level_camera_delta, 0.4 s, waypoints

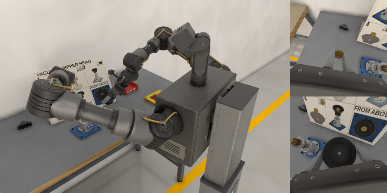R -207 836 1329, -62 76 18, 29 0 96, 91. L -463 748 1055, -56 76 33, 67 18 72, 22. Base. Camera 968, 0 53 85, 100 0 0

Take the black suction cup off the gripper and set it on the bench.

R583553591500517500490 L500500500500500500491 B500500500
